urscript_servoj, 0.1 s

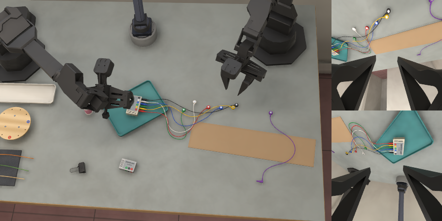R joints 44 30 64 34 87 -124, 341 -43 166, -40 39 -83, -31 -91 -28, 60. L joints 33 -23 130 0 43 -1, 333 293 164, 42 -27 -87, 56 83 1, 40. Camera 1062 192 1541, -44 -7 -90, 2 100 -9
servoj([0.7639, 0.5277, 1.1165, 0.5950, 1.5266, -2.1605]) # right
rq_move(23) # right
servoj([0.5746, -0.4056, 2.2704, 0.0001, 0.7553, -0.0261]) # left
rq_move(102) # left

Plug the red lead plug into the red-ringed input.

halt
